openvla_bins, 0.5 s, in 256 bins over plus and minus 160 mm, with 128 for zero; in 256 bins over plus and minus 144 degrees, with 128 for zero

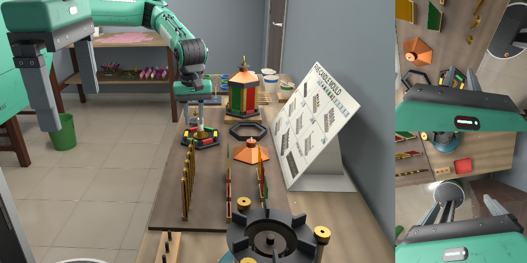R -158 -39 401, 3 89 45, -7 45 -89, 110. L -11 -35 976, 4 89 45, -100 5 -1, 30. Base. Camera 575, -3 -89 -45

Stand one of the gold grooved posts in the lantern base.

128 128 127 128 128 128 255 122 152 86 128 133 130 70 128 128 128
